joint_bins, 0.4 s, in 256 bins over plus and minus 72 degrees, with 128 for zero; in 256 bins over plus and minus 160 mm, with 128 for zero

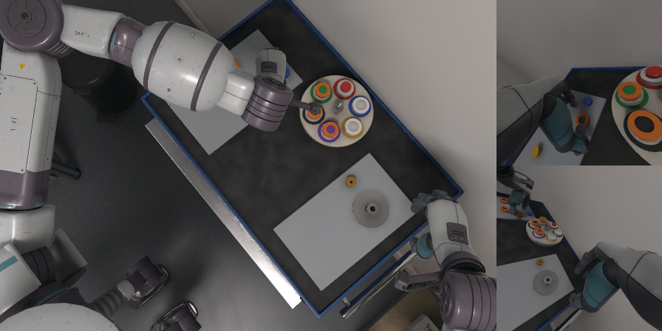R joints 144 57 -92 102 97 -65 12, 770 -225 155, 1 0 -100, 82 57 1, 46, tips 21 25 153, 34 92 155, 9 91 155. L joints 144 45 -106 110 69 -98 113, 762 225 32, 1 0 -100, -63 -77 0, 27, tips 24 -25 133, 25 -91 135, 9 -54 92. Torso joints 333. Base. Camera 486 -25 1042, 10 13 -99, 77 -63 0

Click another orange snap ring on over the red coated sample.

128 128 128 128 128 128 128 100 128 128 128 128 128 128 128 128 128 126 129 127 129 126 129 129 59 128 128 128 128 128 128 128 128 128 128 128 128 128
